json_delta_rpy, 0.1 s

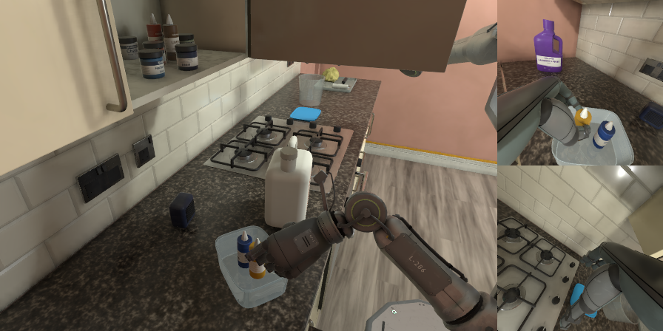R 688 -495 336, 0 0 -100, 100 0 0, 114, tips 18 -13 147, 25 124 148, 5 125 149, -15 125 145, -33 123 122. L 596 438 114, 65 -24 -72, -38 -92 -4, 18, tips 18 -31 148, 18 -78 149, 8 -54 74, -12 -51 66, -26 -50 60. Camera 405 899 624, 36 -78 -50, -91 -41 -1

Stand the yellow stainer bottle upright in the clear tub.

{"left": {"position": {"x": 0.7, "y": 0.1, "z": -7.7}, "grip": 0.02}}
